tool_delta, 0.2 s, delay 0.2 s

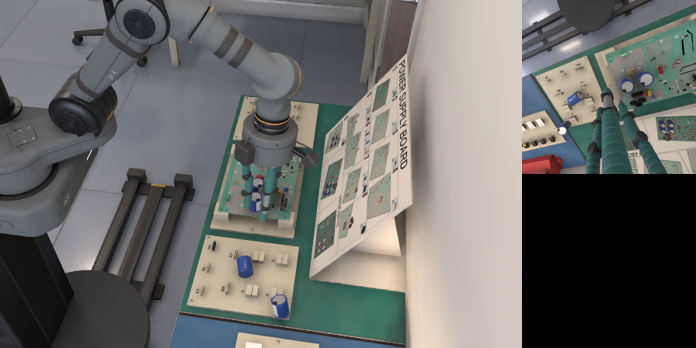R 0 886 739, -10 99 -12, -23 10 97, 38. Base. Camera 1775, 0 73 68, 100 0 0

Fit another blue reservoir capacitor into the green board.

R504414509511490472504
